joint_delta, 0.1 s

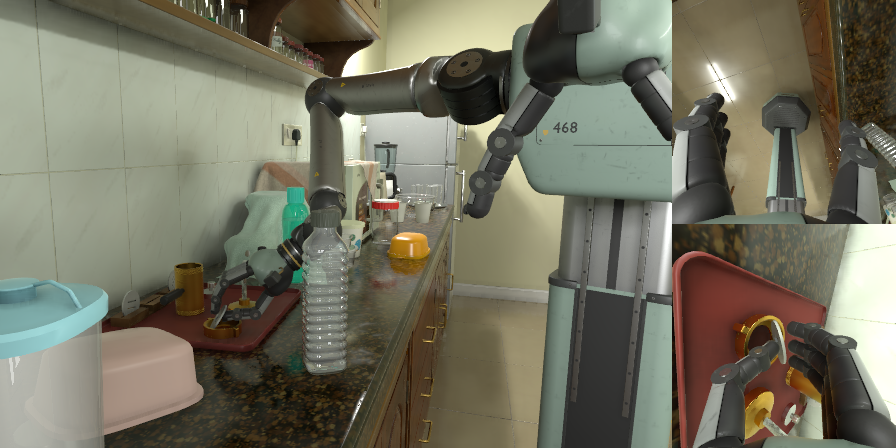R joints 40 95 -101 124 26 -59 104, 394 -567 890, 58 -53 -61, 45 -42 79, 9, tips 0 -14 144, 23 12 146, 0 12 146, -23 11 146. L joints 128 8 -124 81 -69 41 -111, 585 63 1152, 0 0 -100, 0 -100 0, 126, tips 0 76 145, 23 -74 147, 0 -74 147, -23 -74 147. Torso joints 786. Base. Camera 964 137 1191, -78 -61 -16, -61 79 1

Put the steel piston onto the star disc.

R503503503500490501506499t500500500i500500500m500500500r500500500 B500500500
